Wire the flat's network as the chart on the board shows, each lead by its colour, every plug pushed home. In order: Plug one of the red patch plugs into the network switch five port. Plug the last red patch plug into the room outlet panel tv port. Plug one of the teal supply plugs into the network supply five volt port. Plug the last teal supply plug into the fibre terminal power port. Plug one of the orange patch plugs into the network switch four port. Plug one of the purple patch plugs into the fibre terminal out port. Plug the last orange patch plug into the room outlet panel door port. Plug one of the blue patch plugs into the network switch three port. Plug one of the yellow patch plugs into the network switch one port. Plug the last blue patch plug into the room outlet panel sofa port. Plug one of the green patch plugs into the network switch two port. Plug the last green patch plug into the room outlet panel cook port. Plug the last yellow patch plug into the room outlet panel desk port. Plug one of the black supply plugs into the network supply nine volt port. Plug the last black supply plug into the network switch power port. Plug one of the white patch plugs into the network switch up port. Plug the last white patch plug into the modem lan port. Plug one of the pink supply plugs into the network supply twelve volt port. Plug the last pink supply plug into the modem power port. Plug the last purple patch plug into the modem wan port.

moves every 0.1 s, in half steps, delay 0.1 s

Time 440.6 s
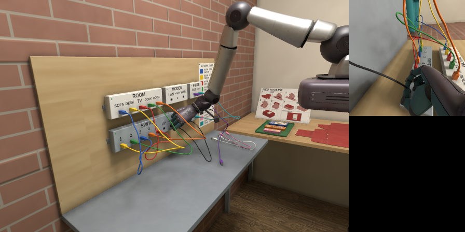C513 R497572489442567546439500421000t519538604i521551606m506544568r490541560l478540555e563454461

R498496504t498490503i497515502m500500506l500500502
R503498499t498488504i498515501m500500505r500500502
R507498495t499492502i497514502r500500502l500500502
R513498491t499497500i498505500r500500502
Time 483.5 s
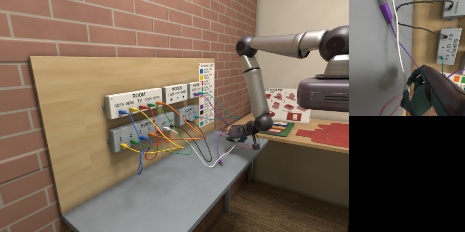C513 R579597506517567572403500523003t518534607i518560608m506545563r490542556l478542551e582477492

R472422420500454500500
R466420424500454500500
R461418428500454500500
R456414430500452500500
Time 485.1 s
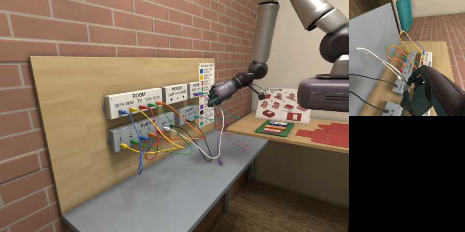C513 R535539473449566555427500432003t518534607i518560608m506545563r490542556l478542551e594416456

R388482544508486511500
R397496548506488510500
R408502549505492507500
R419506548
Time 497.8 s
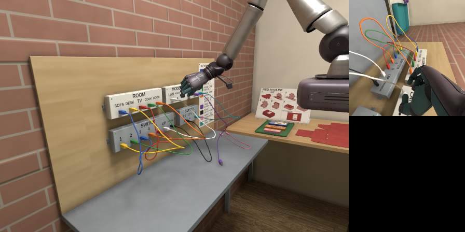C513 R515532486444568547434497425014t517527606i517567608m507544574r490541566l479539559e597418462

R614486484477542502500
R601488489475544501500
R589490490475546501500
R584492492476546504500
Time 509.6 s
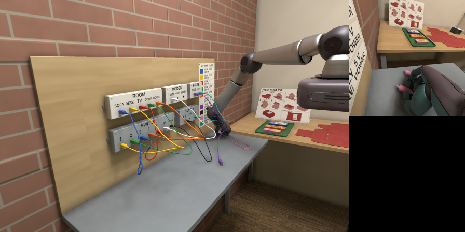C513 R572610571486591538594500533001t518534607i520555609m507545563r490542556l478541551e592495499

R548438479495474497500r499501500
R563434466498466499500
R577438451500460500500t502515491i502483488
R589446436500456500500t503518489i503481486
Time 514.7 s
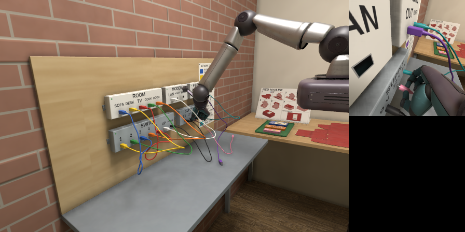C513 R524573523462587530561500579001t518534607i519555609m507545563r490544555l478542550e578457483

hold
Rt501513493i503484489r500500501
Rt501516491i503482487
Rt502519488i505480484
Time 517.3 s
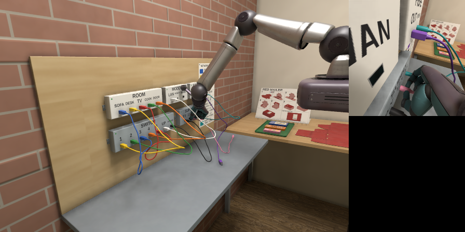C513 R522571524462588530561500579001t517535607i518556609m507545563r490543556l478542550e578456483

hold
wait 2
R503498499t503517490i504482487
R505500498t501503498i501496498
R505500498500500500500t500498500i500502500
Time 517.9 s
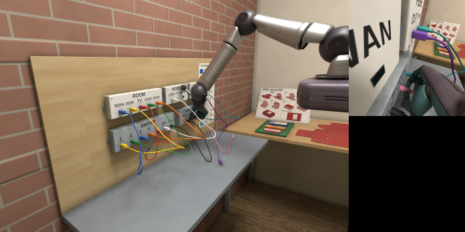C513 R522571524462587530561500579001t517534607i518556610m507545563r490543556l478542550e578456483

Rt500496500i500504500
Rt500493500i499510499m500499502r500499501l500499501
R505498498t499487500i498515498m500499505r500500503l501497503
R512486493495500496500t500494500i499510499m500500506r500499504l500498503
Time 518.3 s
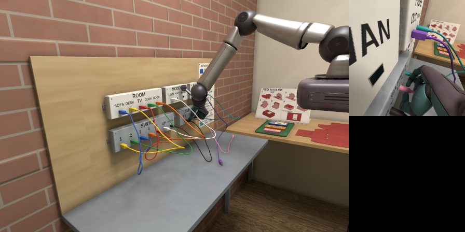C513 R522572524462587530561500579013t517528606i518566609m507544565r490543557l478541552e578456483

R521472484493500492500t500495500i500503499m500500506r500496505l501498506
R534460472489500486500i500501500m500500506r500498506
R544452464488500483500t500499500i500499500m500499505
R557456450t500501500r500501503l500500502
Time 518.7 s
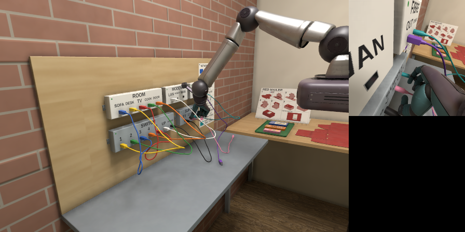C513 R526567521467591526561500579019t517523606i517570608m507544573r490540564l479539558e581451482

R571464436r500500502l500500502e533444492
R588474425497500496500
R599482415t500501500
R612490412498504499500
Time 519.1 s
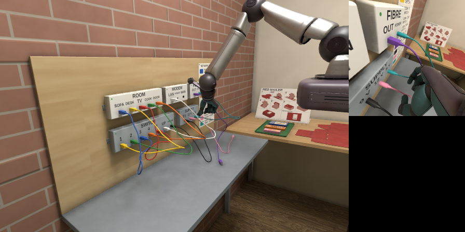C513 R538562510470592523561500579017t517524607i517569608m507543574r490540566l479539559e586442480

R622496413498506499500
R630502419500508500500
R638508427500510500500
R642512440500510500500
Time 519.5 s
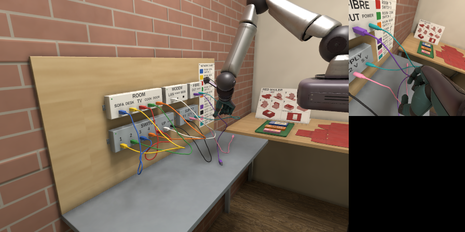C513 R557562497470592524564500577017t517525607i517569608m507543574r490540566l479539559e589436478

R646518455500512500500e519502516
R648526483500516500500
R645532508498520499500
R636540541498524499500
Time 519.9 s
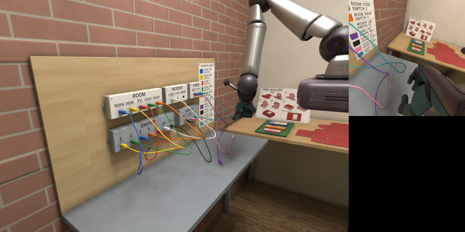C513 R580566493472592527570500572017t517525607i517569608m507543574r490540566l479539559e592437481

R624544565498526499500
R611546583500528500500
R601546593500528500500
R593546603501528498500e559536553
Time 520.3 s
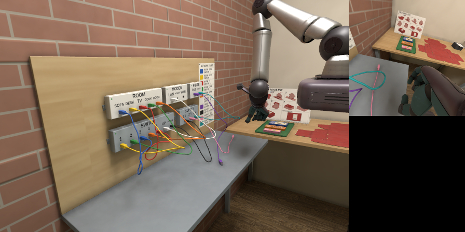C513 R598573504476592530579501561017t517525607i517569608m507543574r490540566l479539559e600442490

R587550609501528498500
R572554617500534500500
R555558620500540500500
R534550605500546500500
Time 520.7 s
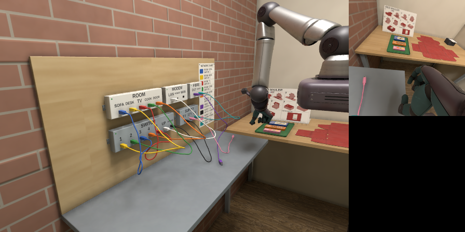C513 R609580520481593533587500549017t517525607i517569608m507543574r490540566l479539559e606446496

R515540585500548500500
R499532566500548500500
R490528557500548500500
R485526553500548500500
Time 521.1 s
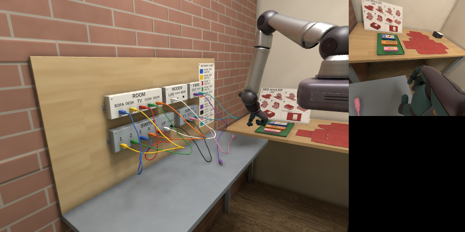C513 R611587535491593537597500523017t517525607i517569608m507543574r490540566l479539559e609455501

R482526551500548500500
R478526549500548500500
R472528549500548500500
R462530551500548500500
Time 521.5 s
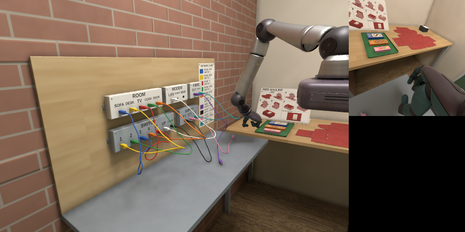C513 R609592543501593538600500497017t517525607i517569608m507543574r490540566l479539559e609464504

R450534553500544500500
R432540549500532500500
R418542545
R414538536
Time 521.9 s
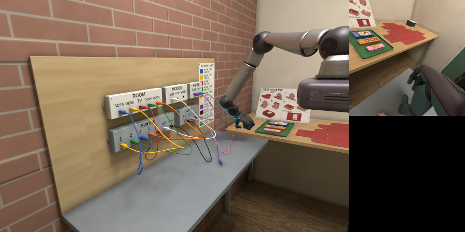C513 R600598551509593537597500477017t517525607i517569608m507543574r490540566l479539559e605478505

R421532526
R439522517
R458514509
R476508504
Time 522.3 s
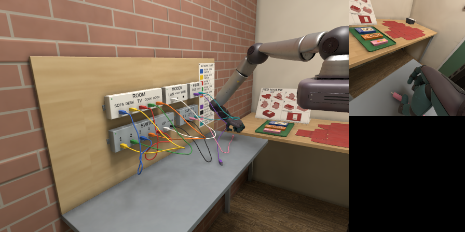C513 R589602555509593536597500476017t517525607i517569608m507543574r490540566l479539559e599488503

hold
hold
hold
hold
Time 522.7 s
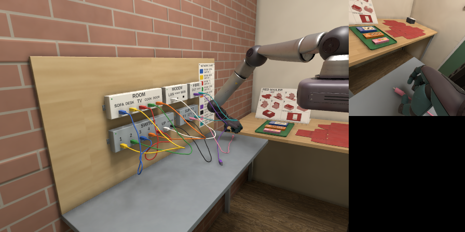C513 R587603555509593537597500476017t517525607i517569608m507543574r490540566l479539559e598490503

hold
hold
hold
hold
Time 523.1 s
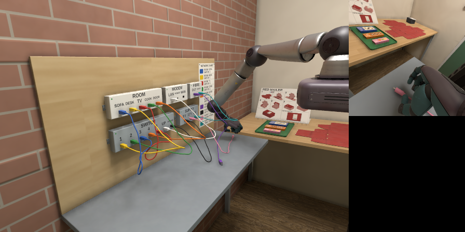C513 R587603555509593537597500476017t517525607i517569608m507543574r490540566l479539559e598490503

R502500501500502500500
R505514504502506501500
R506530510504512500500
R507542512504514500500
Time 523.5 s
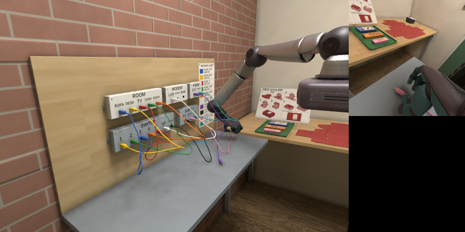C513 R587604556510592537597500475017t517525607i517569608m507543574r490540566l479539559e598491503

R506546512504514500500
R505542507
R505534504503506499500
R504522502
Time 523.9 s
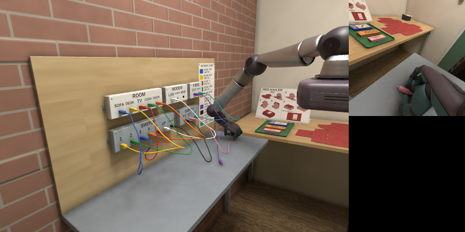C513 R588611558513592538595500468017t517525607i517569608m507543574r490540566l479539559e597502501

hold
hold
hold
hold
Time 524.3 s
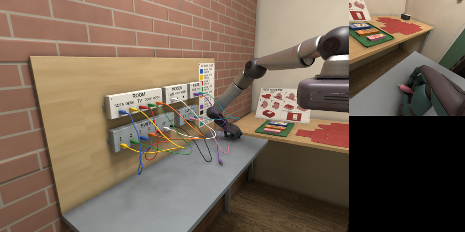C513 R588613558513591538595500467017t517525607i517569608m507543574r490540566l479539559e597504500

hold
Rt500505500i500495500
hold
Ri500495500
Rt500502500i501495500
Ri501495500
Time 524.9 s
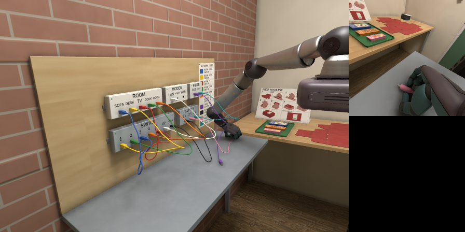C513 R588613558513591538595500468009t517529607i518564608m507543574r490540566l479539559e597504500

Rt500502500i500495500
Rt500503500i500495500
Rt500504500i500495500
Rt501504500i501494500
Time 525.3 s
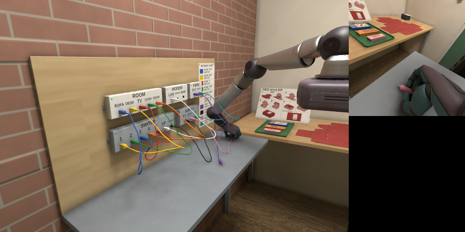C513 R588613558513591538595500468003t517532607i518557608m507543574r490540566l479539559e597504500

Rt501502498i501497498
Rt501508495i502491494m500500498r500500498l500501498
Rt502515491i503486489m500500497r500500497l501500497
Rt502517491i503484489m500500497l501500497
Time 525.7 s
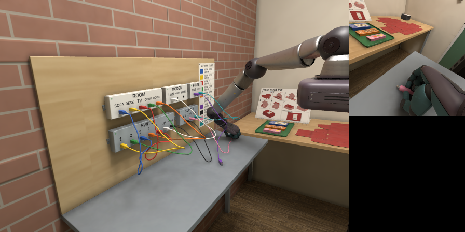C513 R588613558513591538595500468001t518534606i519556608m507544573r490540565l478539558e597504500

Ri503484490m500500497r500500497l501501498
Rt501511494i502488493m500500497r500500497l501500498
Rt500508496i501491495m500500497l500500498
Rm500500497r500500497l500500498
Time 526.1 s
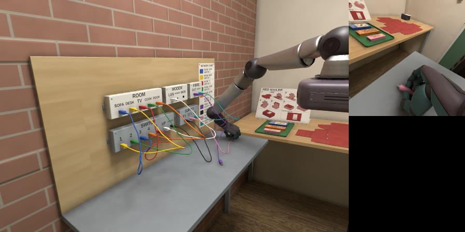C513 R588613558513591538595500468001t518534606i520556609m507544569r490540561l479540555e597504500

Rm500500497l500500498
Rm500500497r500501497l500501498
R502496496t501510495i502489493m500500497l500501498
R504482497497498501500t501512493i503487491m500501498r499501498
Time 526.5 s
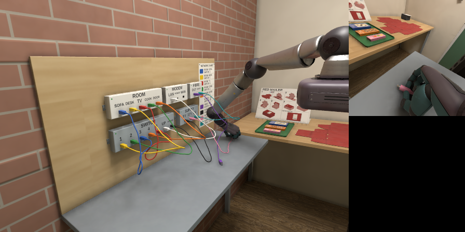C513 R588613558513591538595500468001t518534606i518556609m507544565r491541558l479540552e597504500

R509464495495496502500t501513493r499501499l500501499
R522448491495486502500i500486491m500501499
R539440483496476503500r500501499
R554436471497464501500r500501499
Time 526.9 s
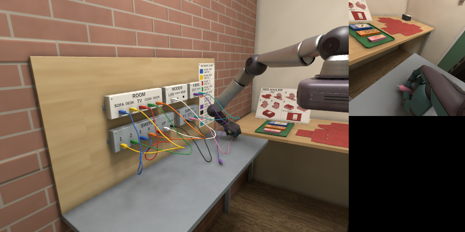C513 R590608558511592537596500471001t517534606i519556609m507545563r490542557l478541551e600494503

R564434460500458500500t502514492i502485489r500501499
R562438450498454499500t502517490i502483487
R557446446498454499500t503520488i504480485
R550454442498454499500t503522486i504478483
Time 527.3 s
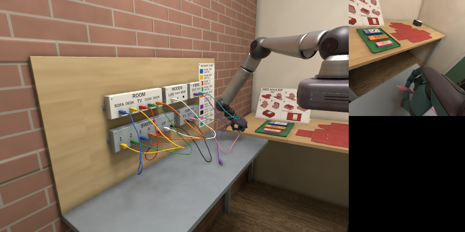C513 R598598552502592538600500493001t517534606i519556609m507545563r490543556l478541551e605474505

R544462441498454499500t503524484i505477480
R539466439500454500500t504527481i506475478
R533468436500454500500t504525483i506476480
R529468436500454500500t503522485i505478482
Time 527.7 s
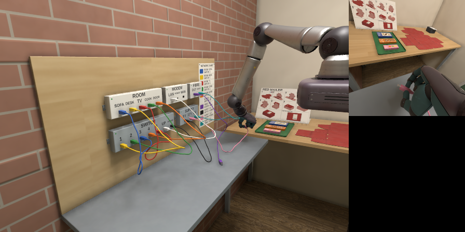C513 R605592544493592537598500518000t518535606i519555609m507545563r490543556l478541551e606461502

R527466435498454499500t503520487i505480484m500500499l500501499
R521464434498454499500t502515491i504484488r500501499
R514462434497456501500t501512493i503486490
R506458427499462502500
